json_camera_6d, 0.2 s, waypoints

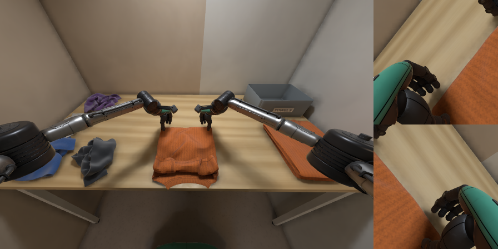R 102 4 674, 3 79 62, -33 -57 75, 46, tips 15 16 124, 21 77 125, 4 77 125, -12 78 122, -27 80 109. L -109 4 669, -3 78 63, -31 59 -75, 46, tips 15 -16 124, 21 -77 126, 4 -77 126, -12 -78 122, -28 -80 109. Base. Head 0 34. Camera 502, 0 -75 -67
{"right": {"position": [0.102, 0.004, 0.674], "rotation": [-0.943, 0.225, -0.245, -0.332, -0.574, 0.749], "gripper": 0.046, "thumb": [0.015, 0.016, 0.124], "index": [0.021, 0.077, 0.125], "middle": [0.004, 0.077, 0.125], "ring": [-0.012, 0.078, 0.122], "little": [-0.027, 0.080, 0.109]}, "left": {"position": [-0.109, 0.004, 0.669], "rotation": [0.951, 0.214, -0.223, -0.308, 0.588, -0.748], "gripper": 0.046, "thumb": [0.015, -0.016, 0.124], "index": [0.021, -0.077, 0.126], "middle": [0.004, -0.077, 0.126], "ring": [-0.012, -0.078, 0.122], "little": [-0.028, -0.080, 0.109]}, "base": [0.000, 0.000, 0.000], "head": [0.000, 0.602]}

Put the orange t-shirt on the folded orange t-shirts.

{"right": {"position": [0.103, 0.016, 0.685], "rotation": [-0.946, 0.218, -0.241, -0.324, -0.591, 0.739], "gripper": 0.046, "thumb": [0.015, 0.017, 0.124], "index": [0.021, 0.077, 0.126], "middle": [0.004, 0.077, 0.125], "ring": [-0.012, 0.077, 0.121], "little": [-0.027, 0.080, 0.109]}, "left": {"position": [-0.109, 0.017, 0.680], "rotation": [0.954, 0.206, -0.219, -0.300, 0.605, -0.738], "gripper": 0.046, "thumb": [0.015, -0.016, 0.124], "index": [0.021, -0.077, 0.125], "middle": [0.004, -0.077, 0.126], "ring": [-0.012, -0.078, 0.122], "little": [-0.028, -0.080, 0.109]}, "base": [0.000, 0.000, 0.000], "head": [0.003, 0.601]}
